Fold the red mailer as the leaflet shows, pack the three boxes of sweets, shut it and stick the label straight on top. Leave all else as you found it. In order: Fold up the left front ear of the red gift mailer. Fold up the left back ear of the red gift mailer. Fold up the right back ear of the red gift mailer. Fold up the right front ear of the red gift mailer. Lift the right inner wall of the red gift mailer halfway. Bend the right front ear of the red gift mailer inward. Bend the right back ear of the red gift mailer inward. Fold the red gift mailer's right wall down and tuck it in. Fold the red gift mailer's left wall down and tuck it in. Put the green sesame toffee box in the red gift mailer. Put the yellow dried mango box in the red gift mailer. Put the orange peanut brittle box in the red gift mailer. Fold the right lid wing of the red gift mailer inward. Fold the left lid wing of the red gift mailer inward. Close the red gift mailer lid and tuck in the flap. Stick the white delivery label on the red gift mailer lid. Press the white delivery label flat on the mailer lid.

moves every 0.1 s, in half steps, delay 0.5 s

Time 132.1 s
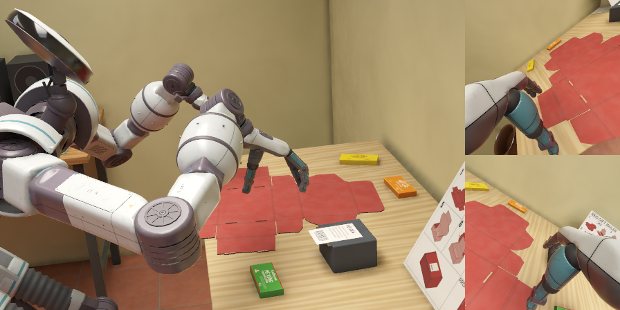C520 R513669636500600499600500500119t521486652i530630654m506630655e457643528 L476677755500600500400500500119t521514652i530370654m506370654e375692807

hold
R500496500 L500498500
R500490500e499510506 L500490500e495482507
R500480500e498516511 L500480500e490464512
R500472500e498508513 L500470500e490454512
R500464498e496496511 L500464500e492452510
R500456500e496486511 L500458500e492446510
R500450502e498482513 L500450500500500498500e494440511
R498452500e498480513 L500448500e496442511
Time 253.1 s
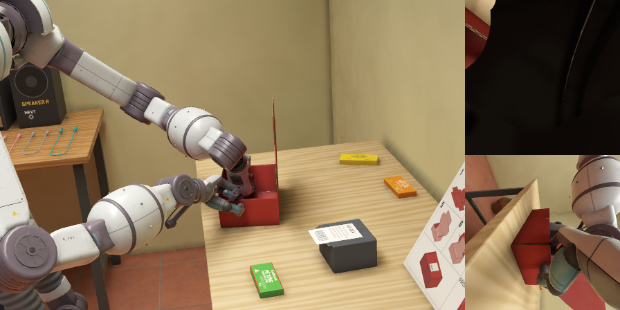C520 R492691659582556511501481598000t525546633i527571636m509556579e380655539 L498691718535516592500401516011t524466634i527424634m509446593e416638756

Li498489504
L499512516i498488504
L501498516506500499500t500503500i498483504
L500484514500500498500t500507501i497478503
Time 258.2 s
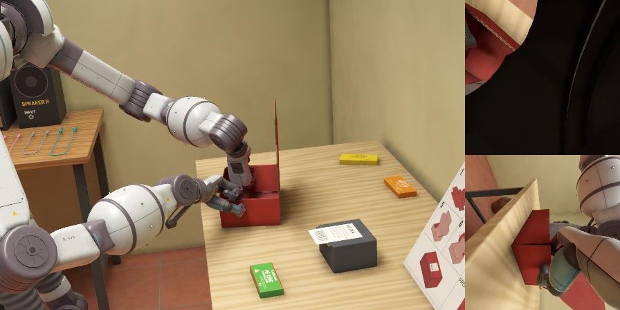C520 R493691658582556511500481598000t525545633i527573637m509556579e380655538 L498686717532532589500406534023t524469634i524407637m509446593e414637761

R497476480500508533500t500490501i499510500m500500507e531474489 L500478490465492506500i500502500
R498486478500508535500t500491500i499509500m500499505 L499478494465492506500i500503500
R496488476500508535500t500494500i499506500m500499503 L500478498465492506500
R496490474500508536500t499496499m500500502 L497478505465494508500i500502500
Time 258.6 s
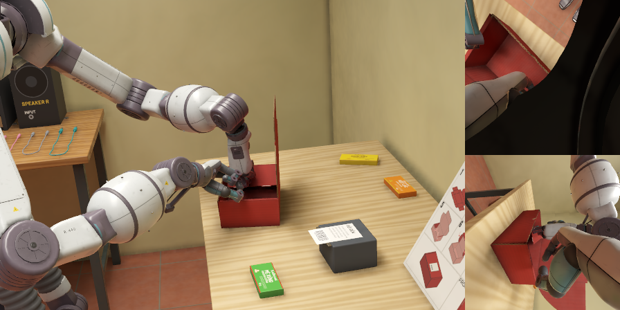C520 R492678657581558510501481598004t525541633i526576635m509555582e384650534 L498682716528551581500415553027t524473633i524405636m508446593e411637764

R498488474498508537500 L493478509465496508500
R498490474498508535500 L491478518465496508500i500501500
R497492472500508535500 L488480524465496510500
R497492472500508535500 L487480531465498510500
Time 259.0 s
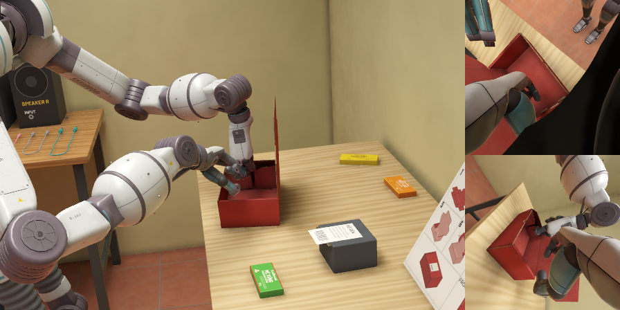C520 R491672652567574507510482598021t525530634i525587635m509555591e390644530 L498678712521572566500432573027t524474633i524407635m508446593e408638767

R498490474500508536500 L485480531465498508500
R498490474500506536500 L485480531465496508500
R498490474498506535500 L485482531465496510500
R498492474498508535500 L487482531465496510500
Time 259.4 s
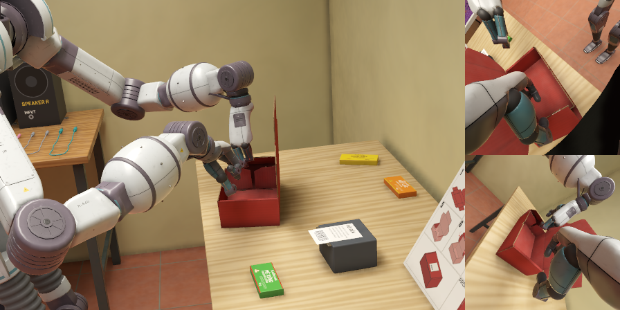C520 R489670646546589503520487597026t524526633i525590635m509555593e397637528 L496674713514588546501454589026t524474633i525409635m508446593e403638771

R498494476500508533500 L487484529469498509500
R499496484499506520500 L491492518481498505500
R501498494499502508500
hold
